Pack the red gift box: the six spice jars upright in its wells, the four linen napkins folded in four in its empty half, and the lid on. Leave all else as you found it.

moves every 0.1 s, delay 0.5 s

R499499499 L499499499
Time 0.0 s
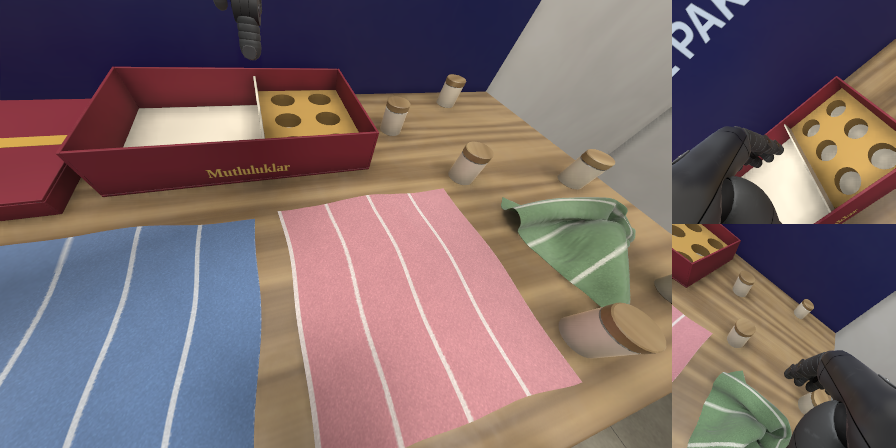C554 R597524284500600500478500598096t515488623i521606624m504606625r487607622l472604602e629512196 L483519314500600500522500402096t515512623i521394624m504394625r487393622l472396602e424501254 E486529

hold
L499500499
R499499499e502497500 Le500498500
Re503495499 L499500499
Re504493499 Le499494499
Re504493499 Le499495499
R500500500e505491498 Le499493498
Re505489498 Le499492498
R499500499e506488497 L499500499e498490497
Re506487498 Le499490497
Re507486497 Le499489496
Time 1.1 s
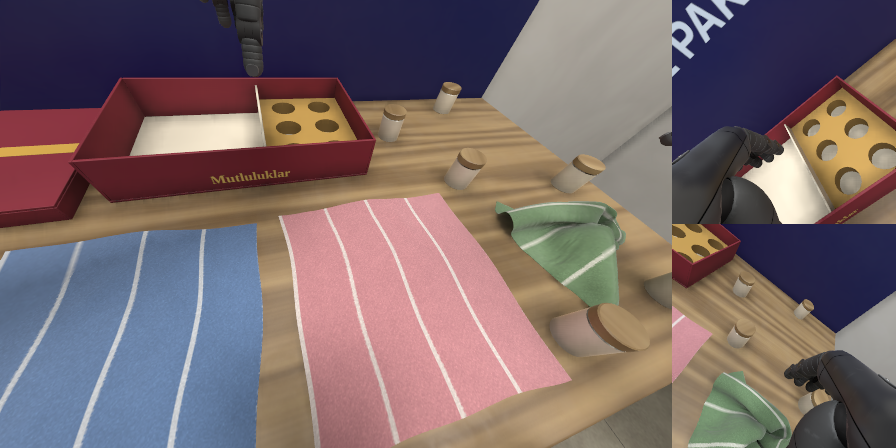C553 R597528286500600500478500598096t515488623i521606624m504606625r487607622l472604602e629514198 L483523316500600500522500402096t515512623i521394624m504394625r487393622l472396602e423503255 E486529

Re507484497 Le499488496
Re507483497 Le499487495
Re507482498 Le500486495
Re507481498 Le500486495
Re507480498 Le500485495
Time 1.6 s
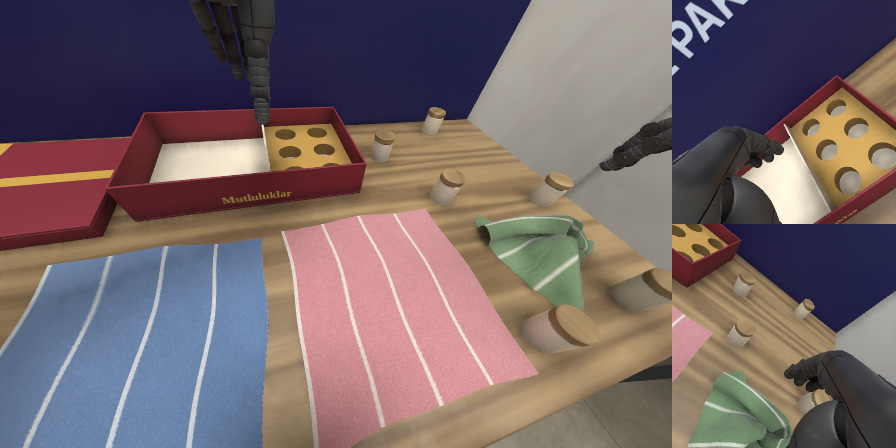C550 R595538293500600500477500597096t515488623i521606624m504606625r487607622l472604602e630519203 L481533322500600500522500403096t515512623i521394624m504394625r487393622l472396602e421508259 E486529

Re507480498 Le501485495
Re507479499 Le501485495
Re507479499 Le502485495
Re506478499 Le502484495
Re506479500 Le502485495
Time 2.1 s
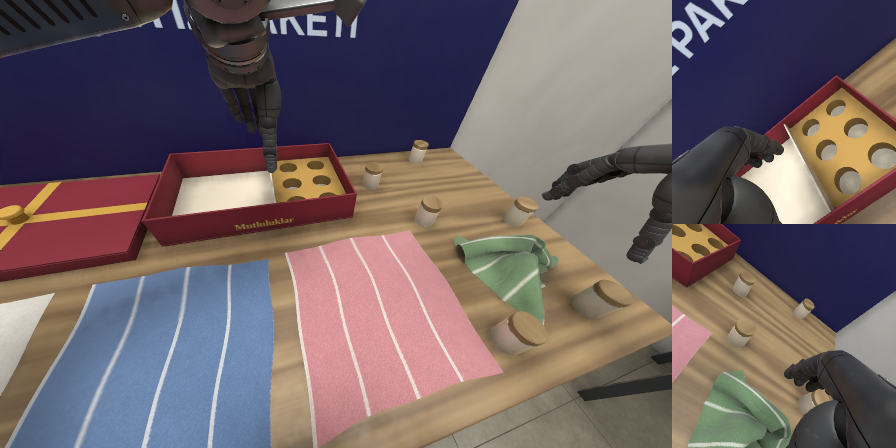C546 R593554303500600500477500597096t515488623i521606624m504606625r487607622l472604602e632525211 L478549332500600500523500403096t515512623i521394624m504394625r487393622l472396602e418517266 E486529

Re506480500 Le503485495
Re505480501 Le503485496
Re505481501 Le503486496
Re505481501 Le503486496
Re505481502 Le503486496
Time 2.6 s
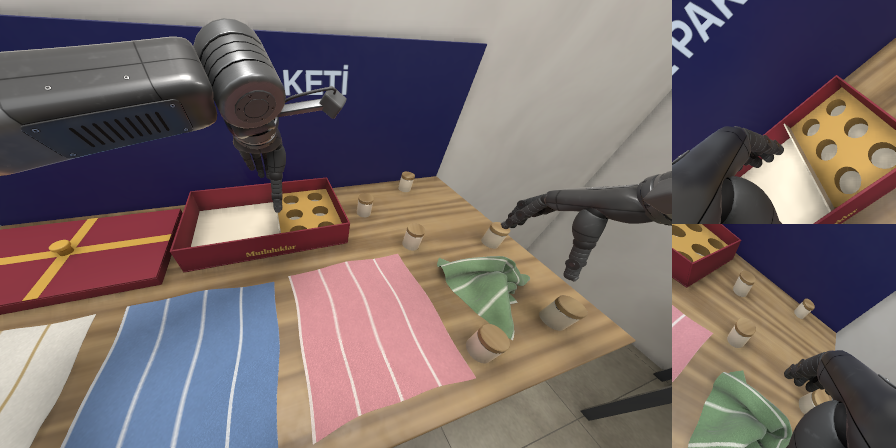C541 R590571314500600500476500597096t515488623i521606624m504606625r487607622l472604602e633532222 L475566342500600500523500403096t515512623i521394624m504394625r487393622l472396602e415526273 E486529

Re504481502 Le504486497
Re504483502 Le504487497
Re504484503 L499499499e503488498
R499498499e504484503 Le504487497
Re503483503 Le504486498
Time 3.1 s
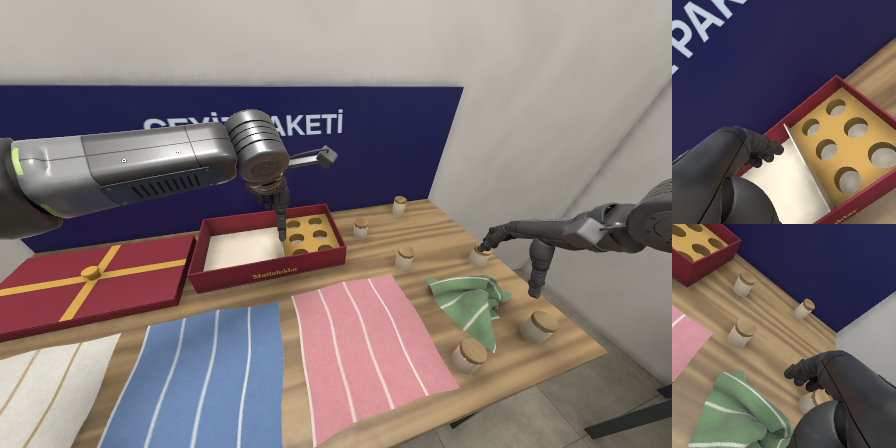C537 R587586323500600500476500597096t515488623i521606624m504606625r487607622l472604602e633537232 L473581351500600500524500403096t515512623i521394624m504394625r487393622l472396602e414533279 E486529

Re503484503 Le504488498
Re503485504 L499499499e504489498
Re503484504 Le504487498
Re502484505 Le504487499
Re502485504 Le504488499
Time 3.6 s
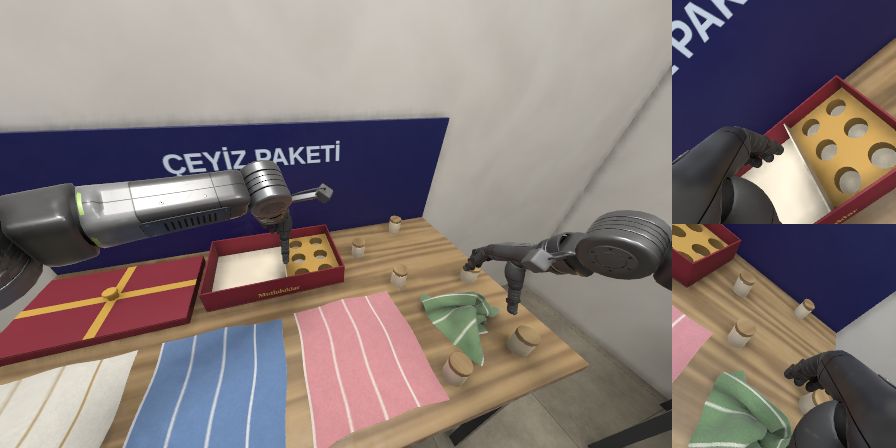C534 R586599330500600500476500597096t515488623i521606624m504606625r487607622l472604602e634542240 L471594358500600500524500403096t515512623i521394624m504394625r487393622l472396602e414541285 E486529

Re501487504 L499499499e504490499
R499498499e501488503 Le503491500
Re501490503 Le503493500
Re501491502 L499497499e503493500
R499498499e501493502 Le502494500
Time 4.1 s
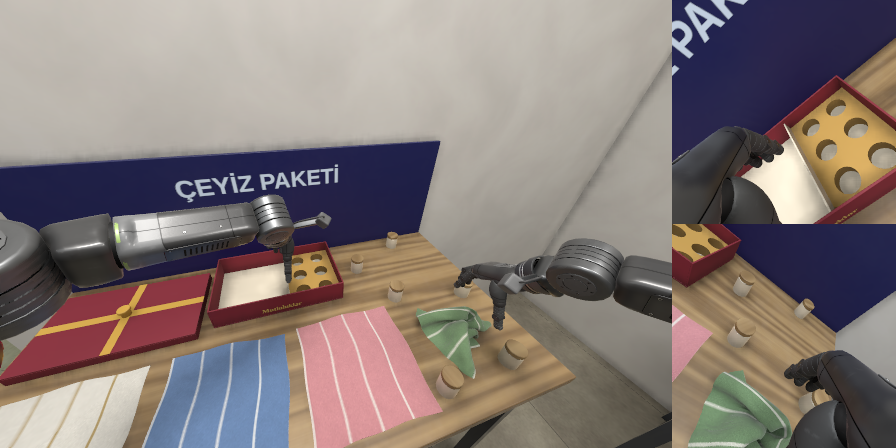C532 R584612335500600500476500597096t515488623i521606624m504606625r487607622l472604602e634547248 L470607363500600500524500403096t515512623i521394624m504394625r487393622l472396602e414547289 E486529

Re501494502 Le502495500
hold
hold
R499498499e500497501 Le502498500
hold
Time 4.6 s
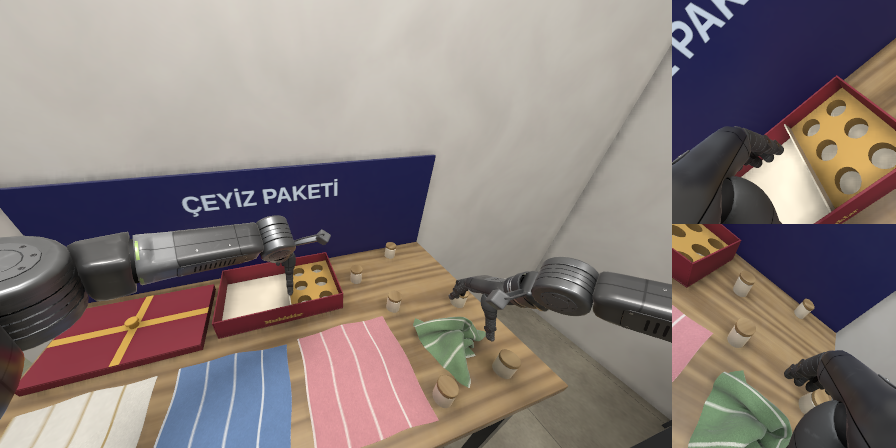C531 R583621338500600500476500597096t515488623i521606624m504606625r487607622l472604602e633550253 L469616366500600500524500403096t515512623i521394624m504394625r487393622l472396602e414551291 E486529

hold
hold
hold
hold
hold
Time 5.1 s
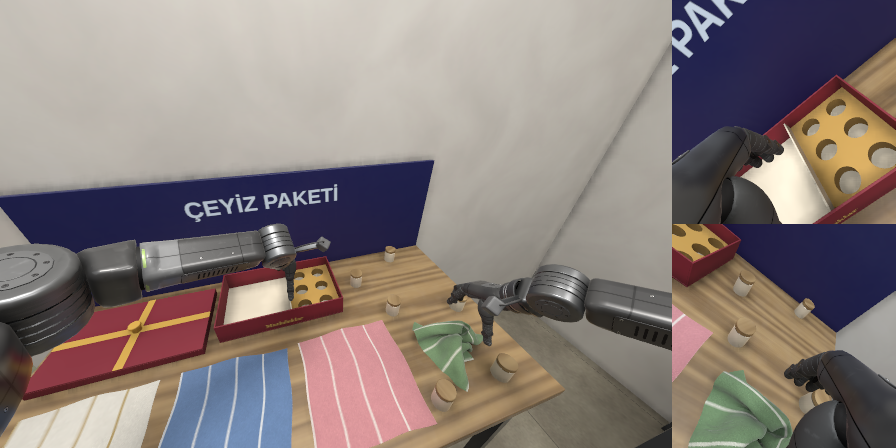C530 R583625339500600500476500597096t515488623i521606624m504606625r487607622l472604602e633552254 L469620367500600500524500403096t515512623i521394624m504394625r487393622l472396602e415554292 E486529

E503505
E512526
E527558
E541588
E548603
E545597
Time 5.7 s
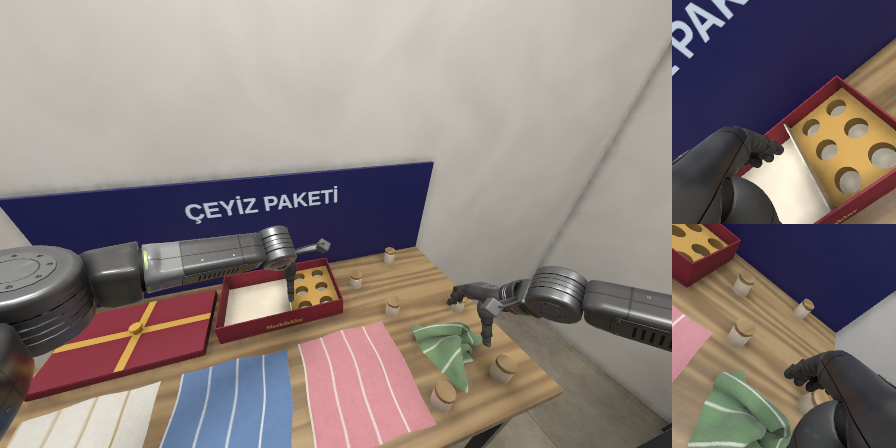C530 R583625339500600500476500597096t515488623i521606624m504606625r487607622l472604602e633552255 L469620367500600500524500403096t515512623i521394624m504394625r487393622l472396602e415554292 E486529

E532569
hold
hold
hold
hold
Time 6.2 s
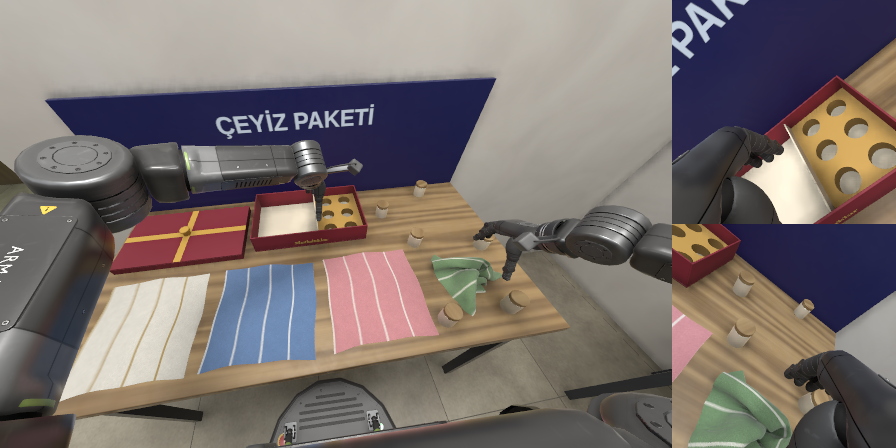C553 R603616324500600500494500600096t515488623i521606624m504606625r487607622l472604602e636543232 L495611373500600500505500400096t515512623i521394624m504394625r487393622l472396602e428545309 E496552

hold
hold
hold
hold
Ri501500500r500487501l500497502
Ri502500500m501500500r500460494l502476507
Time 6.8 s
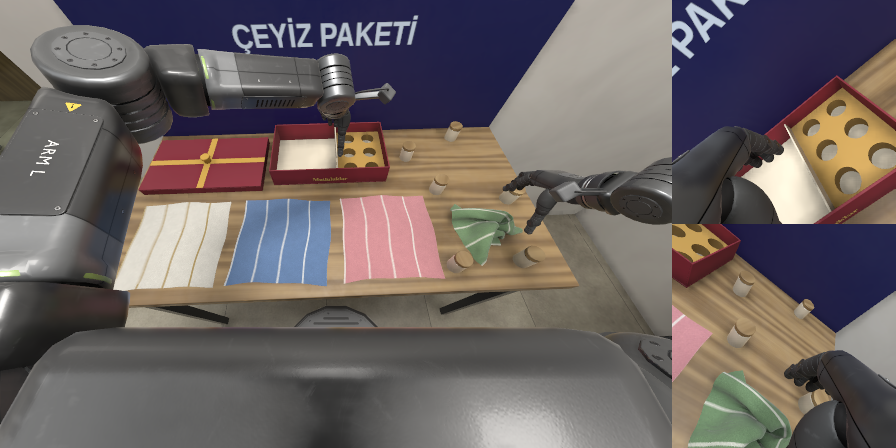C561 R608613319500600500500500600096t515488623i521606624m504606625r487607622l472604602e636540226 L504608375500600500499500400096t515512623i521394624m504394625r487393622l472396602e433542315 E500560

Ri502500500m502500500r502439468l506444494
Rm502500500r503450451l507440465
Rr502476457l504463454
Rr501495479l501492467
Rl500501486
Rt500501500i500497501m500499500r500501494l501501495
R501500498500498500500t500506501i500490501m500493500r500501495 L493498496
R504501496500496500500t500511501i500486501m500488500 L485498491
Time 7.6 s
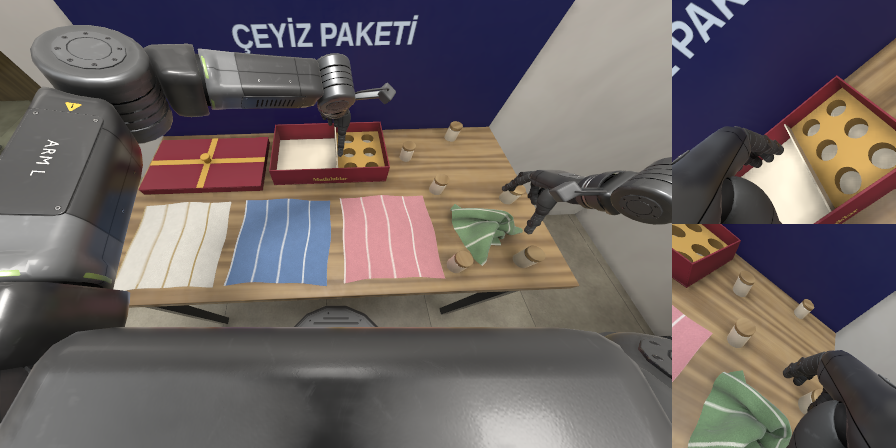C561 R608613319500600500500500600096t515488623i523605624m506606625r489544592l477548595e636540226 L504608375500600500499500400096t515512623i521394624m504394625r487393622l472396602e433542315 E500560

R507503493500493500500t500514501i501488500m500488500l500500499 L473497485
R510504491500490500500t500512500i501496500m500488500 L464497479
R512505489500488500500t500505500i500496500m500495500 L458497476e459492487
R513505489500487500500t500503500m500495500 L456497474e458491484
R513505489500487499500t500506500m500499500 L457497475
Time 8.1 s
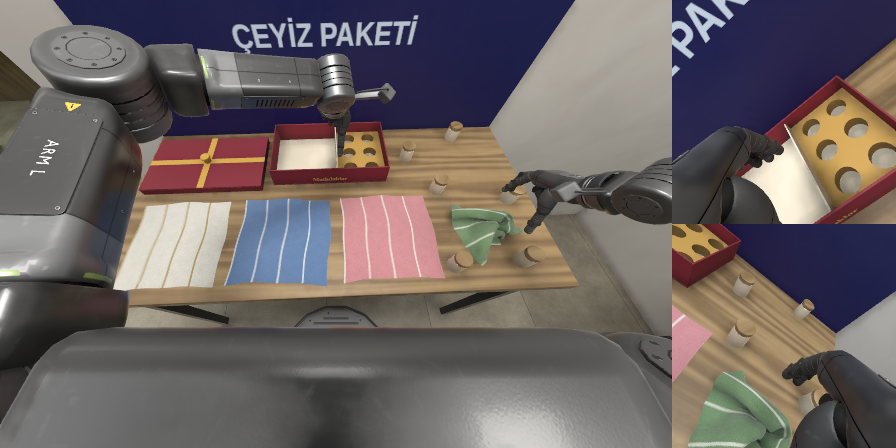C561 R608613319500600500499500600096t515490623i523601625m506604625r490540567l479539560e636540225 L503608374500600500499500400096t515512623i521394624m504394625r487393622l472396602e433542315 E500560

R514505490501488499500t500501500i500501500 L458496475
R513506490500488500500i500499500m500499500 L458497476
R513506490500487500500t500498500i500499500 L457497475
R512505490500487500500i500499500 L457498475e461498471
R512505490500487500500 L457498476e462499468
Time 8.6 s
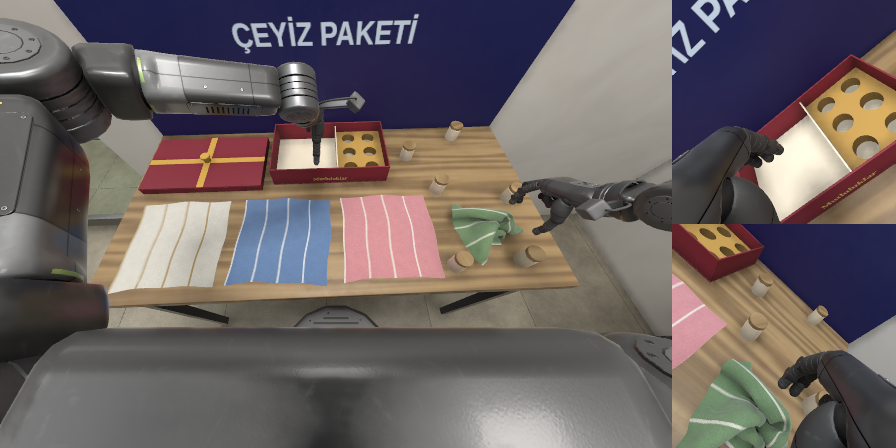C561 R614616315499600499482500598069t515504624i524588626m506589625r490540566l479539559e635536222 L486607364500600500499500400096t515512623i521394624m504394625r487393622l472396602e414539310 E500560

R513505490500487500500 L457497476e463501465
R513506491500487500500 L457497476e466503463
R513506491500487499500 L458497476e466504459
R513505491500487499500 L458497476e468507456
R512505490500487500500 L457498476e471510453
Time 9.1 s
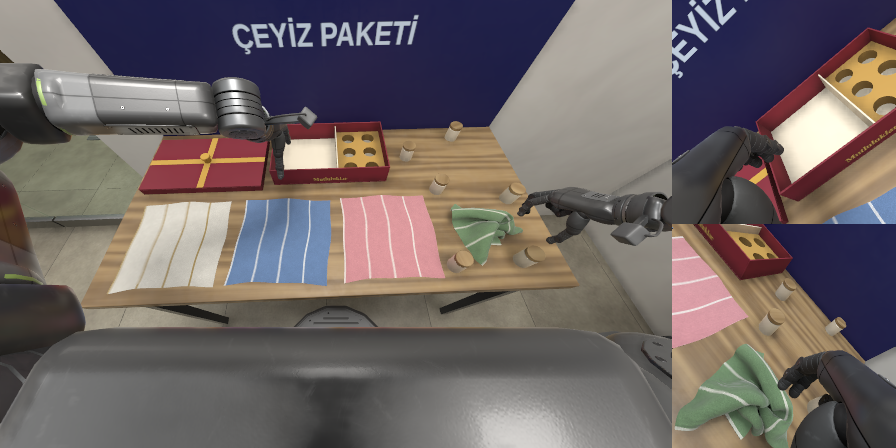C561 R622619310500600500460500592066t515506624i523587626m506587625r490540566l479539559e635538219 L463606351500600500499500400096t515512623i521394624m504394625r487393622l472396602e390538294 E500560

R513505490500488500500 L457497476e473510449
R511505492500489500500 L463498479500500500500
R508504494500491500500 L471498484
R505502497 L483499492
L493500498
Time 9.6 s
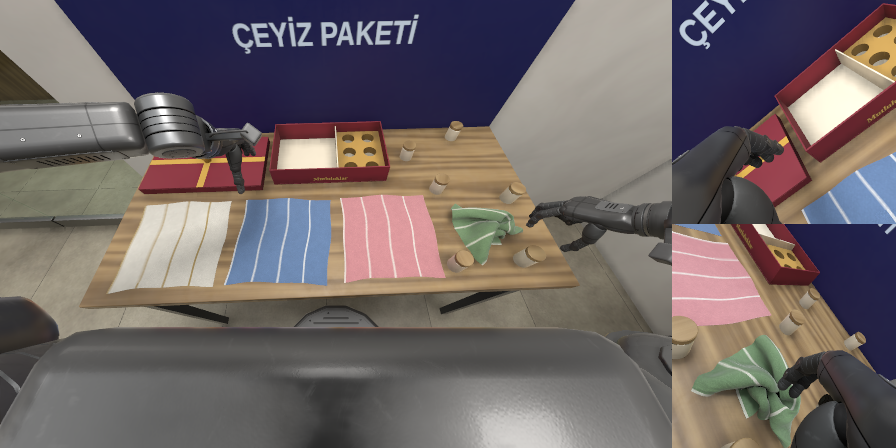C561 R628622306500600500442500582066t515506624i523587626m506587625r490540566l479539559e636540219 L444604340500600500499500400096t515512623i521394624m504394625r487393622l472396602e376540278 E500560

hold
hold
L499500501
hold
hold
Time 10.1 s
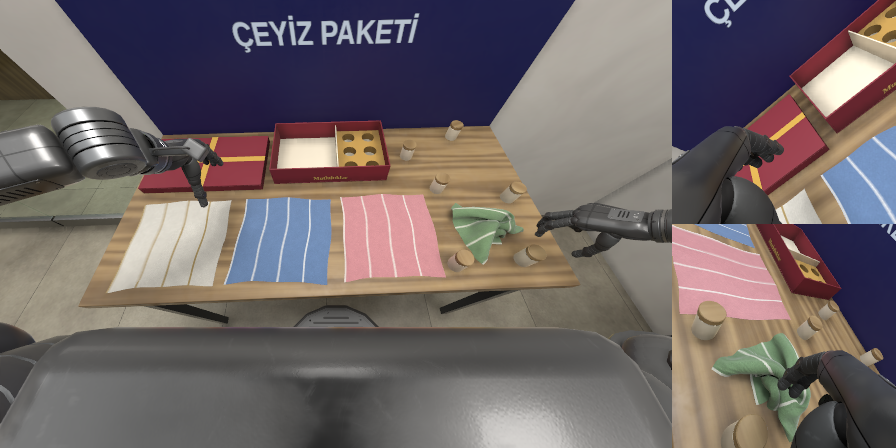C561 R633624302499600501430499571066t515506624i523587626m506587625r490540566l479539559e636543220 L429603331500600501500501400096t515512623i521394624m504394625r487393622l472396602e366545258 E500560

L498499501
R499499501
L498500502
hold
hold
hold
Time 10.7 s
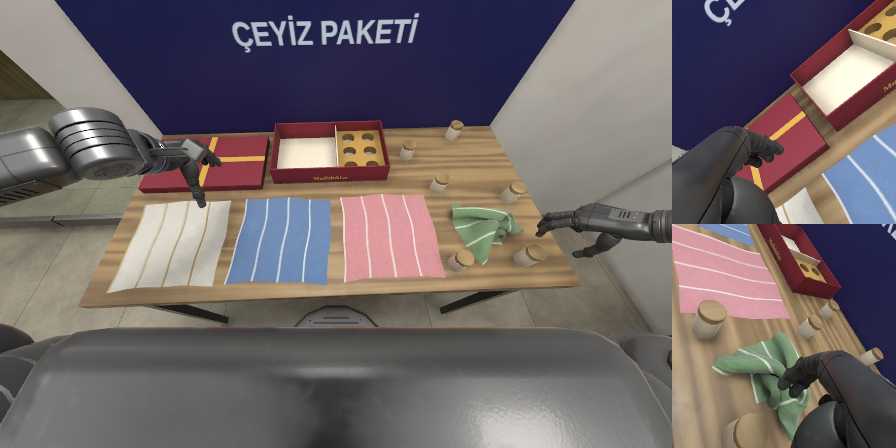C561 R633624302500600500430499571066t515506624i523587626m506587625r490540566l479539559e636543220 L428603331500600500499500400096t515512623i521394624m504394625r487393622l472396602e366545257 E500560

R499504500
R499511500
R499519501
R500525501
R499528501
R499527501500499499500
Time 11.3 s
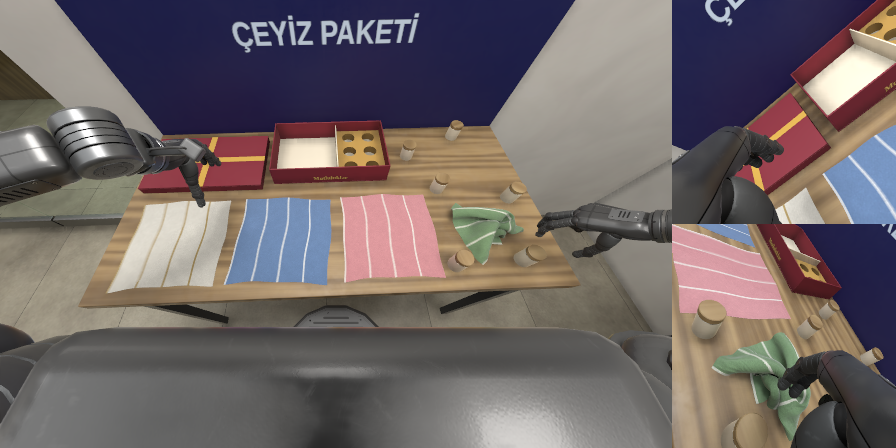C561 R633624302500600500430499571066t515506624i523587626m506587625r490540566l479539559e636543220 L428603331500600500500500400096t515512623i521394624m504394625r487393622l472396602e366545257 E500560

R499522501
R500515501
R500507501
hold
hold
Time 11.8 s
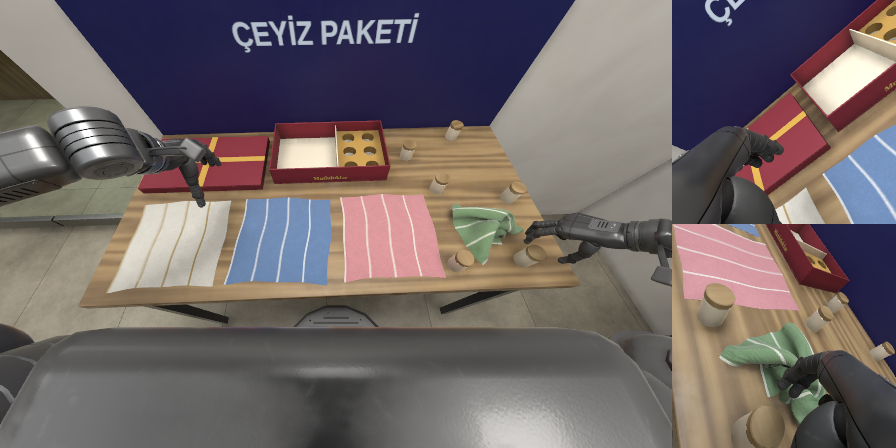C561 R633637302500600500430500571066t515506624i523587626m506587625r490540566l479539559e637546225 L428603331500600500500500400096t515512623i521394624m504394625r487393622l472396602e366545257 E500560

R499499500
hold
Rt500506500i500495500m500494500
Rt500511500i500489500m500489500
Rt500512500i500489500m500488500
Rt500511500i500488500m500488500
Rt500509500i500495500m500495500
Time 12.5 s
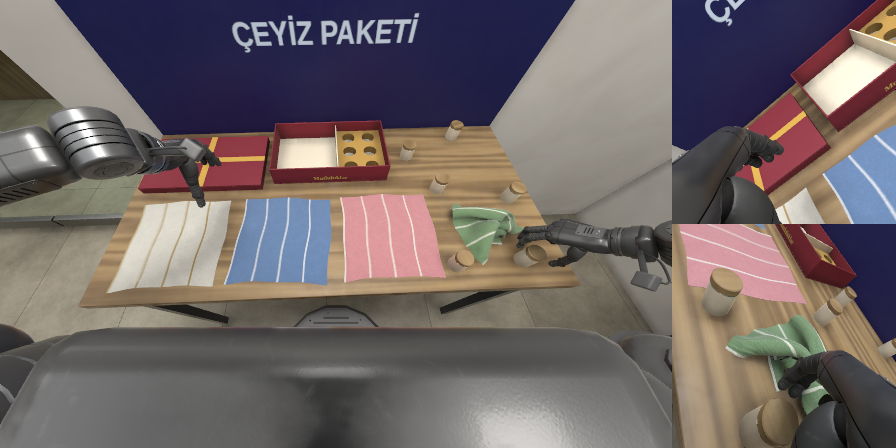C561 R633641302500600500429500571066t515506624i523587626m506587625r490540566l479539559e638548227 L428603331500600500500500400096t515512623i521394624m504394625r487393622l472396602e366545257 E500560

Rt500498500i500494500m501500500
Rt500504499i500497499m500497499
Rt501511498i499494499m500493498r500500497l500500498
Rt501513498i499496499l501500497
Rr500500497
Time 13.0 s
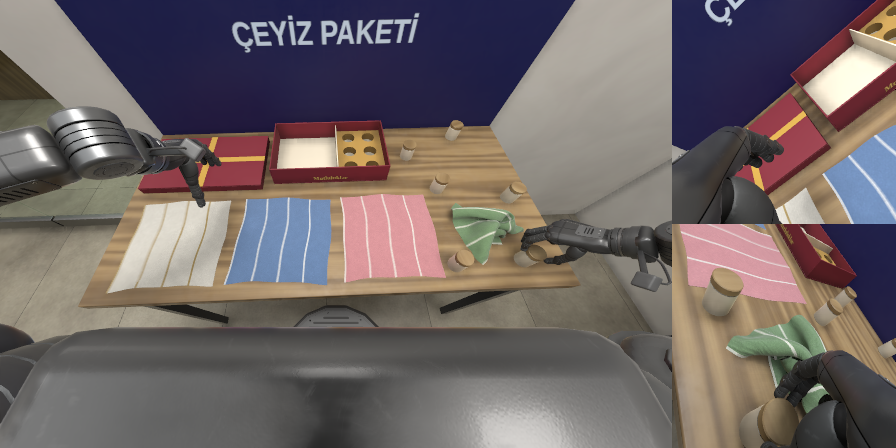C561 R633641302500600500429500571040t515518625i524574626m506574626r490540566l479539559e638548227 L428603331500600500500500400096t515512623i521394624m504394625r487393622l472396602e366545257 E500560

Rt501513498i500493499m500493498r500500497l501501497
Rr500500497
Rr500500497l500500498
Rr500500497l500500498
hold
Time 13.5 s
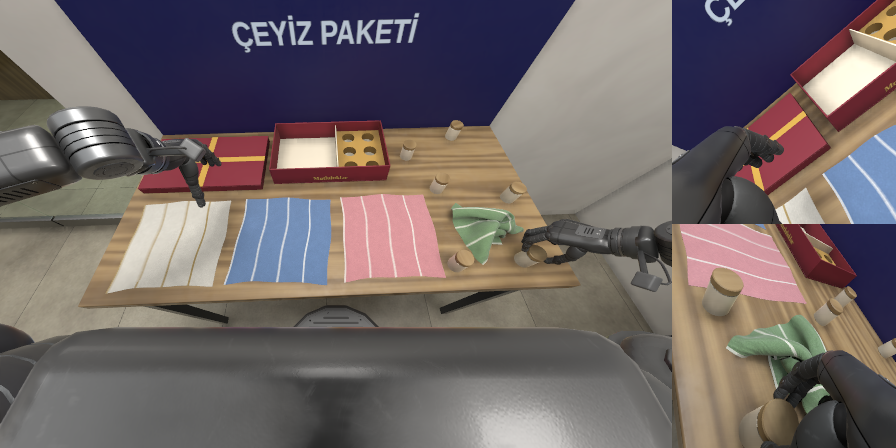C561 R633641302500600500429500571039t515519624i523572626m506573625r490540563l479539557e638548227 L428603331500600500500500400096t515512623i521394624m504394625r487393622l472396602e366545257 E500560

Rr500501498l500501498
hold
hold
R499492501r500501499l500501499
R499484501
R499473501
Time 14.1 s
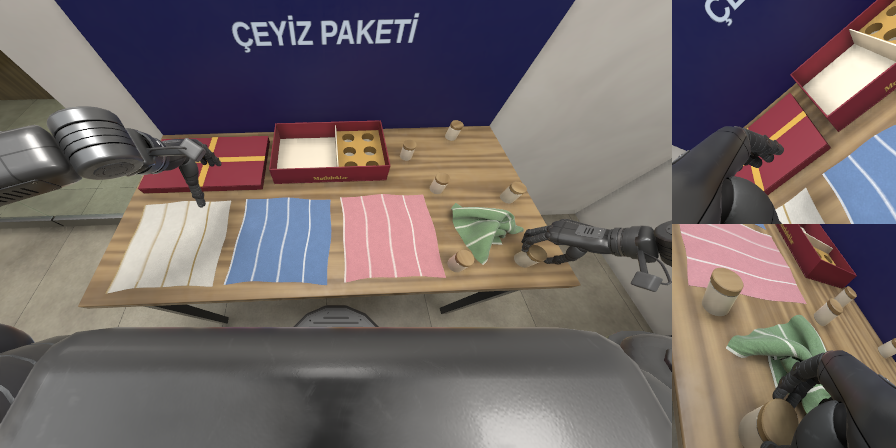C561 R633641302500600500429500571038t515519624i524572626m506572625r490540558l479540553e638548227 L428603331500600500500500400096t515512623i521394624m504394625r487393622l472396602e366545257 E500560

R499466500r499501499
R498462501t501515497i498493498m500493498
R496463503t501517497i498492498m500492498r500501499
R487467511t501518496i499491498m500491498r500501499
R477473519499499501500
R466484528499498500500
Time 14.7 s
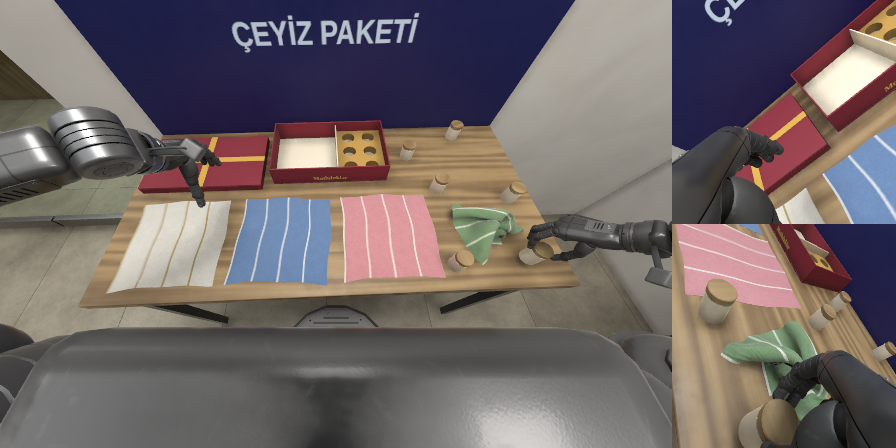C561 R633634302500600501429500571038t515519624i524572626m506572625r490541557l478542551e637546224 L428603331500600500500500400096t515512623i521394624m504394625r487393622l472396602e366545257 E500560

R460493534500497500500
R456498537
R456499536500498500500
R456499535500497500500
R456498536
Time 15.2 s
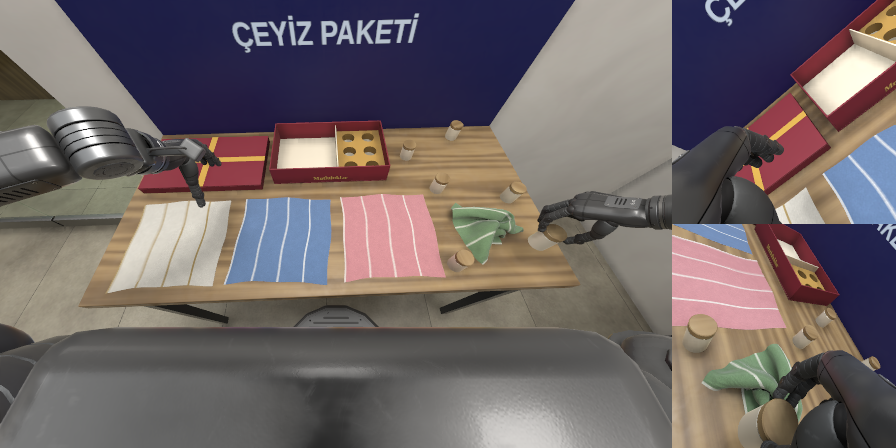C561 R625618309500600500428500570038t515519624i524572625m506572626r490543556l478542551e637543223 L428603331500600500500500400096t515512623i521394624m504394625r487393622l472396602e366545257 E500560

R457498536501497500500
R457498535
R457499535500498500500e491518542
R457498536500498500500e487516546
R457498536500497500500
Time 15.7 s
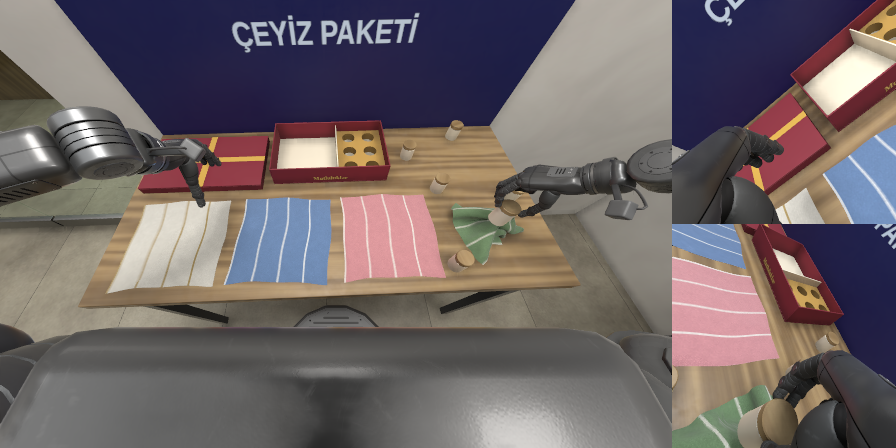C561 R606617324500600500425500567038t515519624i524572625m506572626r490543556l478542551e638550235 L428603331500600500500500400096t515512623i521394624m504394625r487393622l472396602e366545257 E500560

R456499535501497500500
R457498534501497500500
R457498534
R457498535500498500500
R457498535500497500500 L500499499
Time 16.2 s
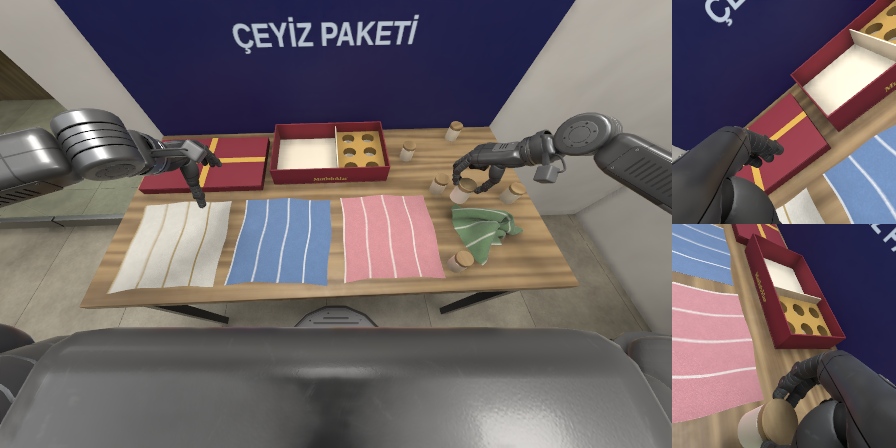C561 R585618343500600500423500564038t515519624i524572625m506572626r490543556l478542551e635561256 L428604331500600500500500400096t515512623i521394624m504394625r487393622l472396602e366545257 E500560

R458498534501497500500e467503541
R457499534501498500500
R458498534501498500500
R458498534501497500500
R459501533501497500500
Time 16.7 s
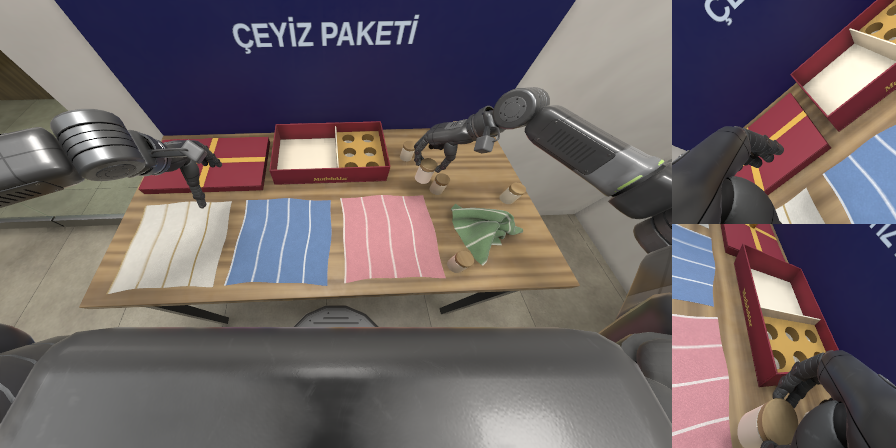C561 R563617360500600500420500560038t515519624i524572625m506572626r490543556l478542551e623568278 L428604331500600500500500400096t515512623i521394624m504394625r487393622l472396602e366545257 E500560

R462506530
R473513520500499500500
R487518510
R497522503
R501522500
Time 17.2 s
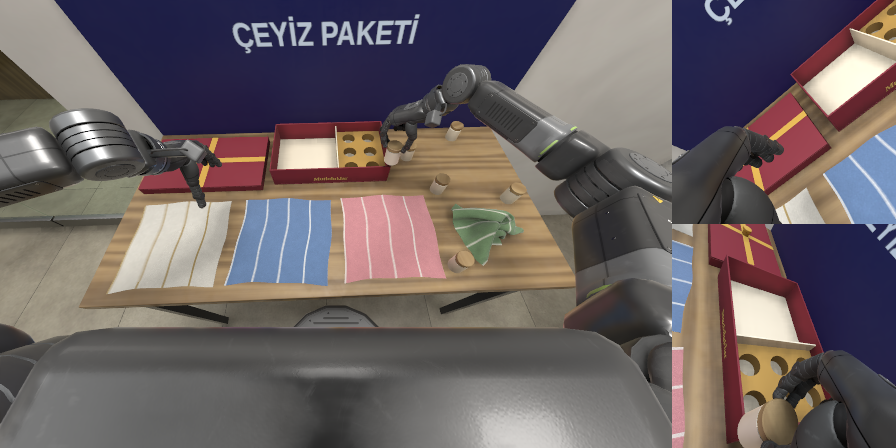C561 R542617378500600500417500556038t515519624i524572625m506572626r490543556l478542551e604570298 L428604331500600500500500400096t515512623i521394624m504394625r487393622l472396602e366545257 E500560

R502518499
R501513499501500500500e499504499
R500507499
R501501499
hold
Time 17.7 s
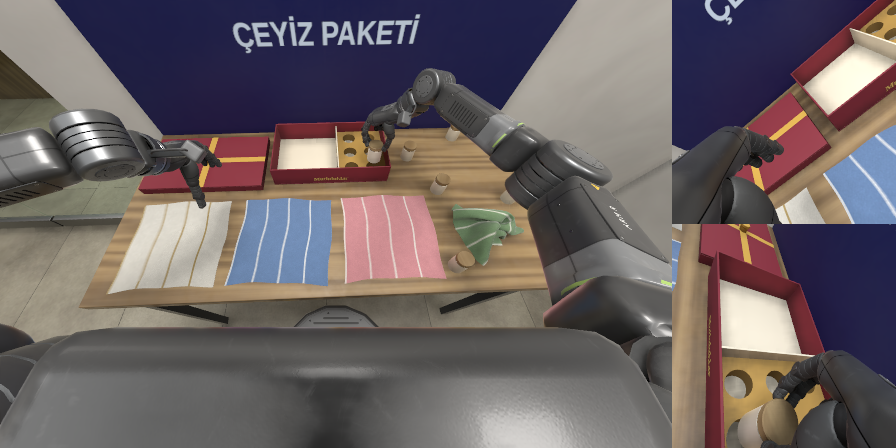C561 R532626386500600499416501555038t515519624i524572625m506572626r490543556l478542551e589573306 L428604331500600500500500400096t515512623i521394624m504394625r487393622l472396602e367545256 E500560

hold
hold
Rt502518496i498491498m500491497
R502498498
hold
hold
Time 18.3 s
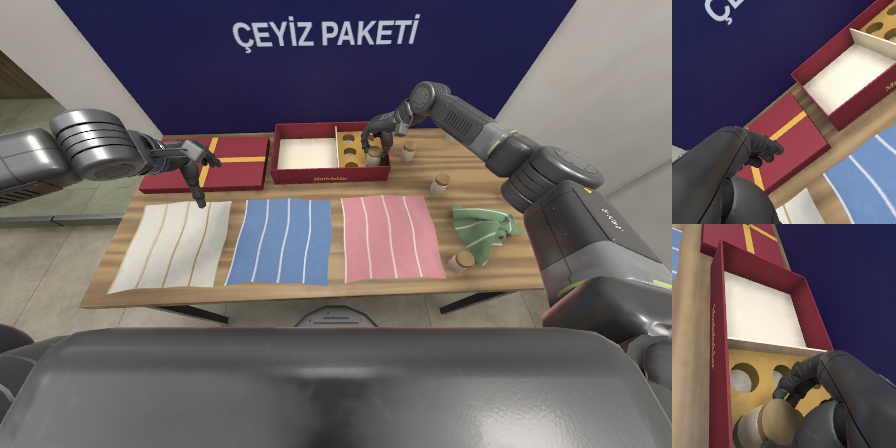C561 R532631386500600500416500555038t515519624i524572625m506572626r490543556l478542551e588576305 L428604331500600500500500400096t515512623i521394624m504394625r487393622l472396602e366545256 E500560

hold
R501500499
R501502499
R501505499
R501507500
R501509499
R501509499
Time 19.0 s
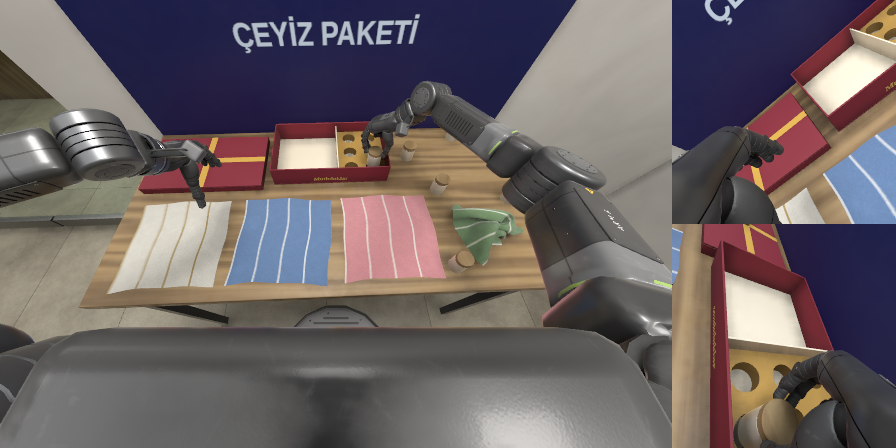C561 R533631385500600500416500555038t516519624i524572625m506572625r490543556l478542551e589576305 L428604331500600500500500400096t515512623i521394624m504394625r487393622l472396602e366545256 E500560

R501509499
R501508499
R500508499
R501508499t500517496
R501507499
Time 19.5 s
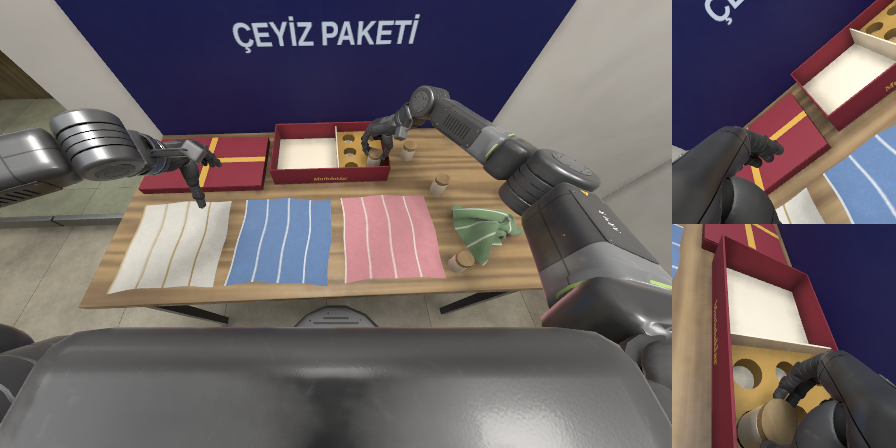C561 R533634385500600500416500555038t516519624i524572625m506572625r490543556l478542551e588577305 L428604331500600500500500400096t515512623i521394624m504394625r487393622l472396602e366545256 E500560

R501505499
hold
hold
hold
Rt500509499i499496500m500495499
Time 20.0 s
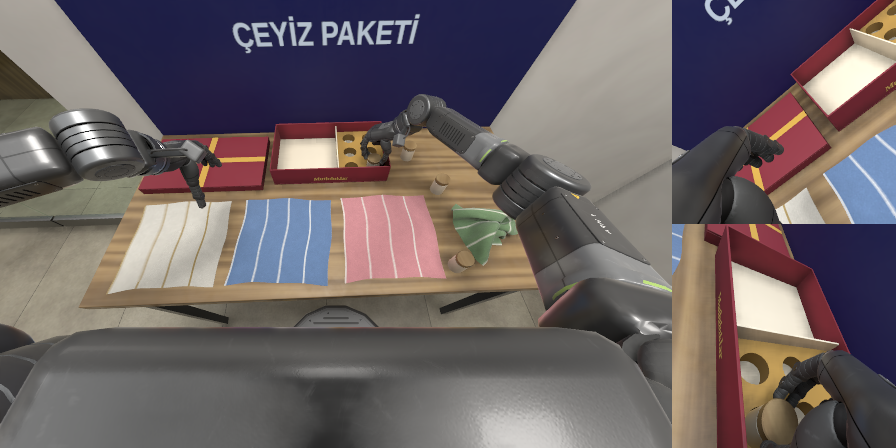C561 R533639385500600500416500555038t516519624i524572625m506572625r490543556l478542551e586579305 L428604331500600500500500400096t515512623i521394624m504394625r487393622l472396602e366545256 E500560

Rt501500500i500499500m500499500
Rt500499500i500501500m500501500
Rt500499500i500502500m500502500
Rt500499500i500503500m500503500
Rt500498500i500503500m500503500
R501499499t500497500
Rt500499500i500502500m500503500r500499501l500499501
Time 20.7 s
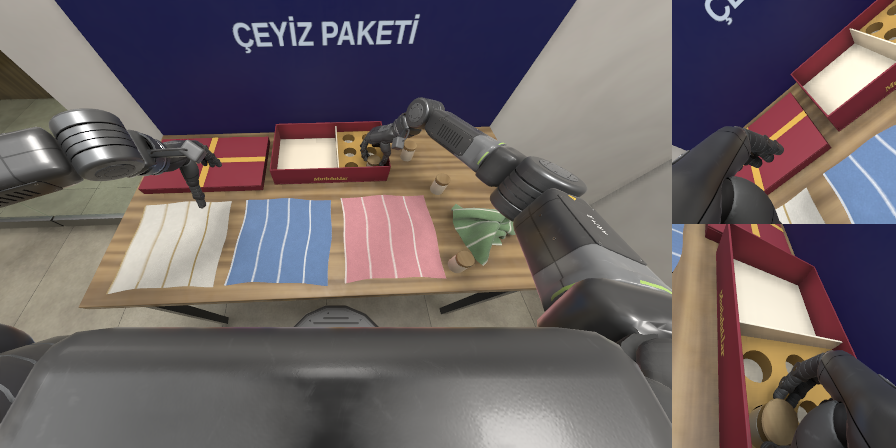C561 R533640385500600500416500555039t515518624i524572626m506572626r490543556l478542551e586580305 L428604331500600500500500400096t515512623i521394624m504394625r487393622l472396602e366545256 E500560

Ri500502500r500497503l500498504
Rt500501500r500498506l500499503
Rr500499504l501498503
Rr500500503l501499504
Rr500500502l501499504
Rr500500502l500501503
